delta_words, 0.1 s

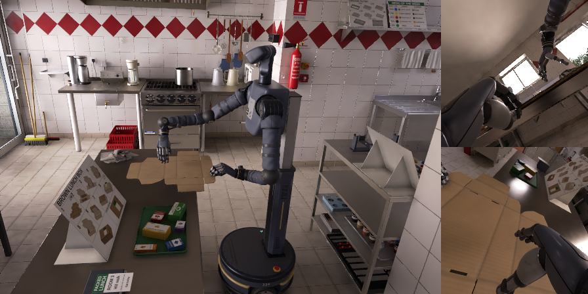R -301 807 1775, 16 99 2, -5 3 -100, 96, tips 15 -12 123, 21 106 124, 4 106 125, -13 107 122, -28 104 102. L -22 855 1657, -89 43 -11, 43 90 5, 0, tips 16 -41 123, 23 -55 125, 5 -56 124, -13 -54 122, -27 -53 109. Base. Camera 1740, 1 38 93, 100 -3 0

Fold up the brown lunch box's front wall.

R left 1 down 11 near 1t500500500i500500500m500500500r500500500l500500500 L down 1 away 1 tipaway 0t502476488i497515493m500507497r500504498l500500500 B500500500
